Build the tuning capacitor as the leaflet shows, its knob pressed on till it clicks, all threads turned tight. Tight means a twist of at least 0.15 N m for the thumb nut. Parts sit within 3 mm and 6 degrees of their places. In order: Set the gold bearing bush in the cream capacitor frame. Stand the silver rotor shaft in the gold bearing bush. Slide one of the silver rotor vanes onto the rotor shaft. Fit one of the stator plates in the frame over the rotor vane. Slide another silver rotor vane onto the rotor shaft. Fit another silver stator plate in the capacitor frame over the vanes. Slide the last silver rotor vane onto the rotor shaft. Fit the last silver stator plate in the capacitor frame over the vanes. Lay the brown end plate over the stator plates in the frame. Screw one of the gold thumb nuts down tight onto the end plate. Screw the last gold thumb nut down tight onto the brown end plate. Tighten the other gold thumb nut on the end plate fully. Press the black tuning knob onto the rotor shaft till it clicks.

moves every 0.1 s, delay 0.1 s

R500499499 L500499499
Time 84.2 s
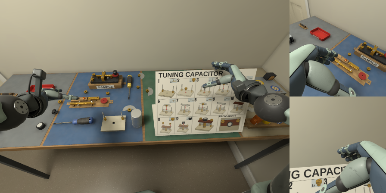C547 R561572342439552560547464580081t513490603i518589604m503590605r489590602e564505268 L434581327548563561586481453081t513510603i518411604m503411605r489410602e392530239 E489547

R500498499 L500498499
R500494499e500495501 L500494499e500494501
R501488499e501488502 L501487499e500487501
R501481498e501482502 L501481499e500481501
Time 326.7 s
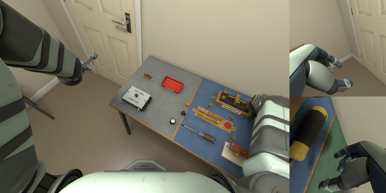C558 R681672313529580448587501549049t512498606i516582606m504538578r492534555e601588292 L437603355519583553581518443018t513482605i513439606m506463562r491466555e457510279 E500558

Ri496507498m501498487
Rm501498494
Rm500500497
R496497498t500505501i500498501
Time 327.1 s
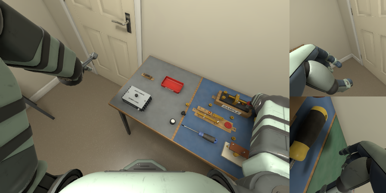C558 R681672313529580448587501549060t512490603i512589604m505536564r492534555e601588292 L437603355519583553581518443018t513482605i513439606m506463562r491466555e457510279 E500558

R485492496499501499500t500509501i500495501
R471487493498501498500t500512501i500492502
R458482491497500498500t500512500i500490501
R451481489496500498500t500511500i500490500
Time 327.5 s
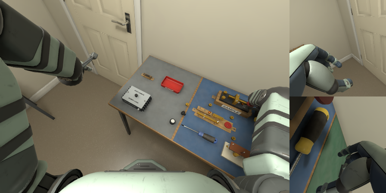C558 R671667311530578446587500549044t513502605i513581606m505537563r492534555e599576296 L437603355519583553581518443018t513482605i513439606m506463562r491466555e457510278 E500558

R448482489496501498500t500511500i500489500
R447486488496501498500t500506500i500490500
R447490488496501498500t500505500i500490500
R446494488496501498500i500496500
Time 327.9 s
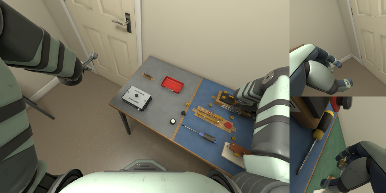C558 R652662307532575442587500548029t513512605i513569606m505537563r492534555e594566300 L437603355519583553581518443018t513482605i513439606m506463562r491466555e457510279 E500558

R445499488496501498500i500496500
R447505488496501498500t500503500i500496500
R454516490496500498500t500501500i500497500
R465525492496500498500t501507499i501492499m500500498r500500499
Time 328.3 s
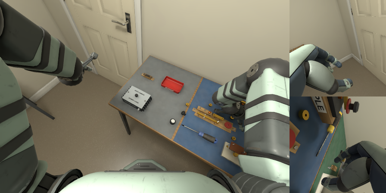C558 R629663302535570438588499548023t512515605i513563606m505537563r492534555e581565306 L437603355519583553581518443018t513482605i513439606m506463562r491466555e458510279 E500558

R480530495t500502500i500499500m500500499r500500501
R492527498
R499516499m500500501r500500501
R500505499500500500500
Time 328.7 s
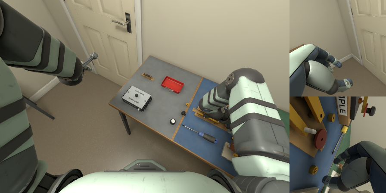C558 R624674301535568436588500548020t513517605i513562606m505536562r492534556e576576307 L437603354519583553581518443018t513482605i513439606m506463562r491466555e458510278 E500558

R500499499
hold
hold
hold
R500499500
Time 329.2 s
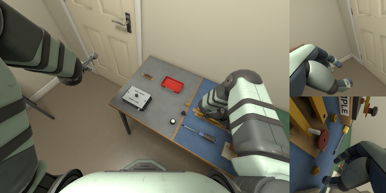C558 R624674301535568436588500548020t513517605i513562606m505536562r492534556e576576308 L437603355519583553581518443018t513482605i513439606m506463562r491466555e458510278 E500558

R501499500
hold
hold
R500500498
R502505492
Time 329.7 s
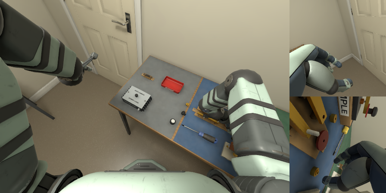C558 R624674301535568436588500548020t513517605i513562606m505536562r492534556e576576308 L437603355519583553581518443018t513482605i513439606m506463562r491466555e458510278 E500558

R505511486
R507515483
R508515484
R505515489
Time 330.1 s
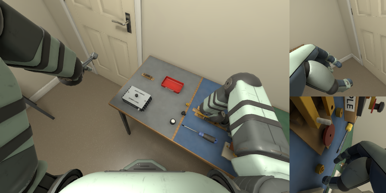C558 R627679296535568436588500548020t513517605i513562606m505536562r492534556e578581306 L437603355519583553581518443018t513482605i513439606m506463562r491466555e458510278 E500558

R502515493
R500510497
hold
hold
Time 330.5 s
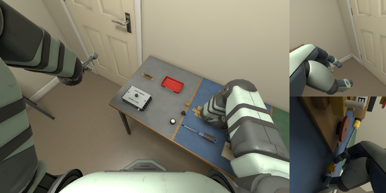C558 R628684294535568436588500548020t511517605i512562606m505536562r492534556e578586306 L437603355519583553581518443018t513482605i513439606m506463562r491466555e458510279 E500558

hold
Rt501503500i500497500
Rt501506500i500494500
hold
Rt501506500i500493500
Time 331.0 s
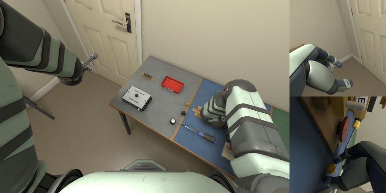C558 R628684294535568436588500548016t511520605i512560606m505536562r492534556e578586306 L437603355519583553581518443018t513482605i513439606m506463562r491466555e458510279 E500558

Rt502506500i501492500
Ri501492500
Rt501506500i501490499
Rt501506500i501489499
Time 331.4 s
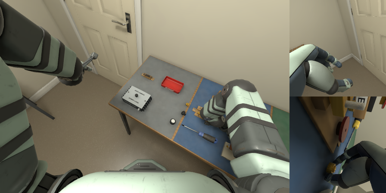C558 R628683294535568436588499548009t512524605i512555607m505536562r492534556e578586306 L437603355519583553581518443018t513482605i513439606m506463562r491466555e458510279 E500558

Rt501506500i502489499
Rt501507499i502489498
Rt501504499i502491498
Rt501509497i502487496m500500498r500500498
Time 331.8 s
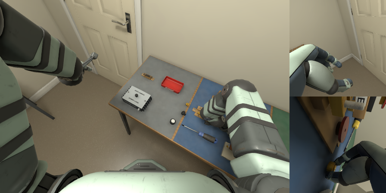C558 R628683294536568436588499548004t512527605i513552607m505536562r492534556e578586306 L437603355519583553581518443018t513482605i513439606m506463562r491466555e458510279 E500558

Rt502512496i503484494m500500497
Rr500500497
Ri503484495m500500497
Rm500500497r500500498
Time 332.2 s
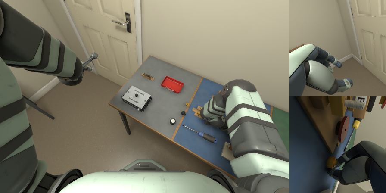C558 R628683294536568436588499548000t513535603i514544605m505537559r492534553e578586306 L437603355519583553581518443018t513482605i513439606m506463562r491466555e458510279 E500558

Rr500500498
Rm500500498r500500498
Rt500499500i500498498m500500501r500500499
Rt500489501i499509500m500500503r500500503
Rt499483501i498517500m500500505r500500504
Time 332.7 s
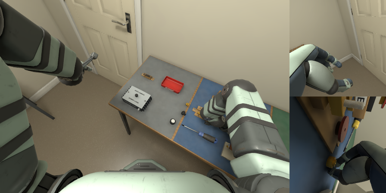C558 R628683294536568436588499548000t513534603i514544605m505537557r492534551e578586306 L437603355519583553581518443018t513482605i513439606m506463562r491466555e458510279 E500558

R498500499i499518501m500500502r500500504
Rt500487501i499517501m500500502
Rt501491501i500512500m500500502
Rt501496501i500508500
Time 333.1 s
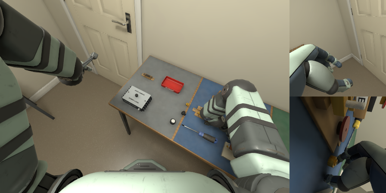C558 R628683294535568436588500548019t512518604i513562605m505536561r492534555e578585306 L437603355519583553581518443018t513482605i513439606m506463562r491466555e458510279 E500558

Rm500500501
Rt501501500i500501500
Rt501507499i500494500m500500499r500500499
Rt502511498i501489499m500500497r500500497
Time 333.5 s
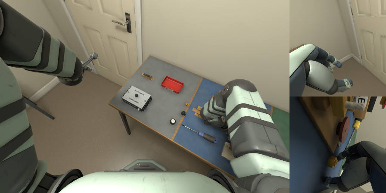C558 R628683294535568436588500548022t512517604i513566605m505537562r492534555e578585306 L437603355519583553581518443018t513482605i513439606m506463562r491466555e458510278 E500558

Rt502511498i501489499
Ri501492499m500500497
Rt501502500m500500497r500500498
Rt500498501i500499500r500500498
